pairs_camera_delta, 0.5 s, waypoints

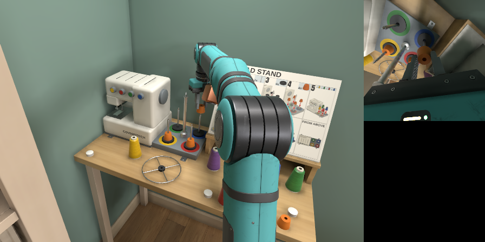R 85 -69 1001, -4 86 51, 93 -15 33, 30. Base. Camera 632, 4 -86 -51

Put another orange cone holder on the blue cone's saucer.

position x=-1 y=+49 z=+28 rotation rx=-0.5 ry=-0.2 rz=+0.2 grip=-6 | base forward=+0 left=+0 turn_left=+0.0
